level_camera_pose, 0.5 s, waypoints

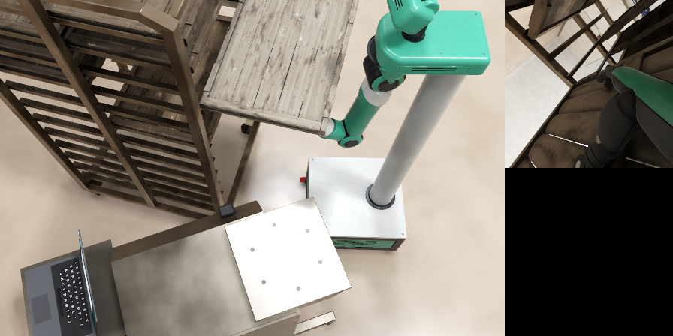R 80 1448 1210, 44 -27 86, -88 5 46, 119, tips 21 -45 130, 30 160 130, 6 160 131. Camera 2758, -3 90 43, 100 4 0
R520862553544473586412505546119t500500500i500500500m500500500

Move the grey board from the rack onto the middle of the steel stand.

R529865541543477587411505545119t494501500m493497501
